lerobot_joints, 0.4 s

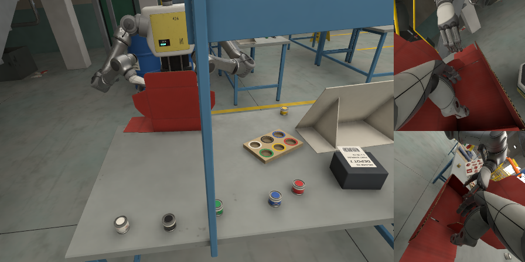R joints 20 38 -25 134 53 -78 -18, 520 -144 915, 23 2 -97, 28 96 9, 57, tips 13 14 134, 25 87 136, 7 87 135, -12 87 131. L joints 41 32 -39 110 70 -79 -21, 577 49 897, -1 1 -100, -10 100 1, 73, tips 11 -7 134, 25 -96 136, 7 -95 135, -11 -96 131. Torso joints 741. Base. Camera 1621 50 1409, -84 3 -54, 8 99 -8
{"right_j1.pos": 19.6, "right_j2.pos": 38.2, "right_j3.pos": -25.4, "right_j4.pos": 133.7, "right_j5.pos": 52.9, "right_j6.pos": -78.5, "right_j7.pos": -18.4, "right_grip.pos": 55, "right_thumb_x.pos": 12.5, "right_thumb_y.pos": 13.7, "right_thumb_z.pos": 134.1, "right_index_x.pos": 24.8, "right_index_y.pos": 87.0, "right_index_z.pos": 135.5, "right_middle_x.pos": 6.5, "right_middle_y.pos": 86.8, "right_middle_z.pos": 135.1, "right_ring_x.pos": -11.6, "right_ring_y.pos": 87.2, "right_ring_z.pos": 131.3, "left_j1.pos": 41.2, "left_j2.pos": 32.2, "left_j3.pos": -38.7, "left_j4.pos": 109.8, "left_j5.pos": 69.6, "left_j6.pos": -79.2, "left_j7.pos": -21.3, "left_grip.pos": 70, "left_thumb_x.pos": 11.4, "left_thumb_y.pos": -6.6, "left_thumb_z.pos": 134.2, "left_index_x.pos": 24.7, "left_index_y.pos": -95.9, "left_index_z.pos": 135.6, "left_middle_x.pos": 6.6, "left_middle_y.pos": -95.5, "left_middle_z.pos": 135.5, "left_ring_x.pos": -11.3, "left_ring_y.pos": -96.0, "left_ring_z.pos": 131.4, "t1.pos": 741.5, "forward.pos": 0.0, "left.pos": 0.0, "turn_left.pos": 0.0}

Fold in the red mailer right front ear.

{"right_j1.pos": 10.0, "right_j2.pos": 47.7, "right_j3.pos": -12.5, "right_j4.pos": 134.0, "right_j5.pos": 84.8, "right_j6.pos": -74.5, "right_j7.pos": -37.1, "right_grip.pos": 62, "right_thumb_x.pos": 12.5, "right_thumb_y.pos": 10.7, "right_thumb_z.pos": 134.1, "right_index_x.pos": 24.9, "right_index_y.pos": 91.0, "right_index_z.pos": 135.5, "right_middle_x.pos": 6.6, "right_middle_y.pos": 90.7, "right_middle_z.pos": 135.1, "right_ring_x.pos": -11.6, "right_ring_y.pos": 90.9, "right_ring_z.pos": 131.4, "left_j1.pos": 36.8, "left_j2.pos": 29.4, "left_j3.pos": -42.2, "left_j4.pos": 103.6, "left_j5.pos": 64.6, "left_j6.pos": -72.7, "left_j7.pos": -27.0, "left_grip.pos": 87, "left_thumb_x.pos": 10.4, "left_thumb_y.pos": 2.4, "left_thumb_z.pos": 134.2, "left_index_x.pos": 24.7, "left_index_y.pos": -104.9, "left_index_z.pos": 135.6, "left_middle_x.pos": 6.6, "left_middle_y.pos": -104.5, "left_middle_z.pos": 135.5, "left_ring_x.pos": -11.3, "left_ring_y.pos": -105.0, "left_ring_z.pos": 131.4, "t1.pos": 740.6, "forward.pos": 0.0, "left.pos": -0.1, "turn_left.pos": 0.0}
